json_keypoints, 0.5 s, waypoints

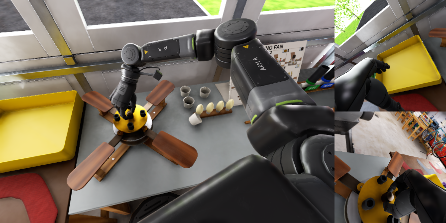R 440 -67 169, -1 2 -100, -53 85 2, 13, tips 13 26 124, 15 64 125, 7 45 63, -10 43 56, -22 42 51. L 446 351 325, 0 0 -100, -100 0 0, 96, tips 15 12 123, 21 -106 124, 4 -106 125, -13 -107 122, -28 -104 102. Base. Head -28 52. Camera 61 -34 642, 54 -29 -79, -47 -88 0
{"right": {"points": [440.4, -69.1, 289.1, 448.4, -81.2, 168.8, 430.8, -52.9, 169.4], "thumb": [12.8, 26.3, 124.0], "index": [15.2, 64.3, 125.0], "middle": [6.6, 45.0, 62.6], "ring": [-9.9, 43.1, 55.6], "little": [-21.7, 41.7, 51.3]}, "left": {"points": [446.2, 351.7, 445.0, 388.0, 351.4, 325.1, 504.0, 351.5, 324.9], "thumb": [15.0, 12.0, 123.1], "index": [21.1, -105.7, 124.2], "middle": [4.0, -106.2, 125.3], "ring": [-12.5, -106.9, 121.5], "little": [-28.1, -104.4, 102.2]}, "base": [0.0, 0.0, 0.000], "head": [-0.488, 0.909]}

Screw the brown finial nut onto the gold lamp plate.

{"right": {"points": [446.5, -68.9, 292.1, 459.0, -71.7, 171.2, 420.7, -63.1, 173.4], "thumb": [13.0, 22.2, 123.5], "index": [15.2, 67.8, 124.9], "middle": [6.5, 44.3, 63.5], "ring": [-9.9, 42.2, 56.4], "little": [-21.1, 40.9, 51.1]}, "left": {"points": [446.8, 351.5, 444.8, 388.4, 351.2, 324.9, 504.4, 351.3, 324.6]}, "base": [-0.1, -0.1, 0.001], "head": [-0.486, 0.907]}
